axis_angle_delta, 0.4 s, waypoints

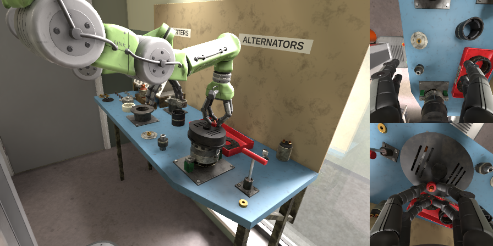R 575 -92 177, 1 2 -100, -48 88 2, 18, tips 18 -16 146, 18 18 146, -18 9 144, -18 -9 144. L 506 161 195, 0 0 -100, 100 0 0, 126, tips 19 74 147, 18 -73 147, -18 -73 147, -18 74 147. Base. Camera 64 -592 500, 54 73 -43, 82 -58 4

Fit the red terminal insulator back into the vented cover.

right position: 0.0 0.0 -0.2; rotation: -0.40 0.91 0.10 0.3; gripper: 3.7; thumb: 0.0 -1.2 0.1; index: 0.0 0.9 0.0; middle: 0.0 1.3 0.2; ring: 0.0 -1.3 0.2
left position: 0.1 -0.1 0.0; rotation: -0.21 0.05 0.98 0.8; thumb: 0.0 0.0 0.0; index: 0.0 0.0 0.0; middle: 0.0 0.0 0.0; ring: 0.0 0.1 0.0
base: 0.1 0.0 0.0
